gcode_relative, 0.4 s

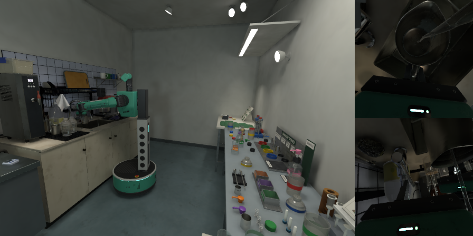R 817 -105 193, 33 75 -57, -92 39 -1, 27. L 713 -46 109, 5 -20 -98, -98 -19 -1, 8. Base. Camera -623 1944 605, 4 -98 -20, -100 -5 4

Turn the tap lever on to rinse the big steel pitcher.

T1 G91 G1 X-0.9 Y0.5 Z-0.1 A0.0 B0.0 C0.0 S27.2
T2 G91 G1 X0.3 Y0.1 Z0.4 A-0.1 B0.1 C0.0 S0.0
